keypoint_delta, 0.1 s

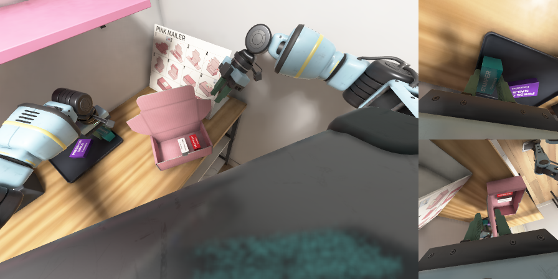R 26 372 429, -56 81 -17, 36 5 -93, 30. L -454 519 366, -19 97 13, -50 2 -87, 35. Base. Camera 1355, 0 84 54, 100 0 0

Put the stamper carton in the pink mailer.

R500500500500499500500499500 L505466493501500506499500497 B500500500
